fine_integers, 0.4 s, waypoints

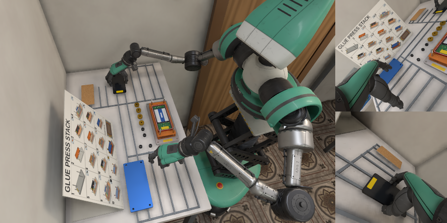R 620 -376 15, 0 1 -100, 100 -3 0, 65, tips 15 7 124, 24 87 125, 6 87 125, -10 41 57, -21 40 52. L 496 191 119, -1 0 -100, -95 32 1, 96, tips 15 9 124, 24 -102 125, 7 -102 125, -10 -40 66, -21 -39 60. Base. Camera 647 577 948, -20 -59 -78, -97 25 6
62046,-37591,1464,-22523,-21870,-113,6539,1499,698,12437,2382,8725,12538,611,8748,12516,-968,4102,5729,-2143,4048,5208,49554,19093,11937,18271,-25416,-43,9600,1527,895,12404,2416,-10205,12548,659,-10235,12547,-1019,-4010,6572,-2124,-3882,5981,0,0,0

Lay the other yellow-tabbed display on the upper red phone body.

60403,-34705,6181,-22530,-21841,-96,5090,1585,2084,12361,2373,8026,12541,568,8060,12481,-1015,4235,5602,-2143,4146,5112,49575,19069,11935,18271,-25415,-49,9600,1539,904,12424,2401,-10123,12554,656,-10253,12546,-1026,-4000,6570,-2086,-3889,5987,1,12,-1
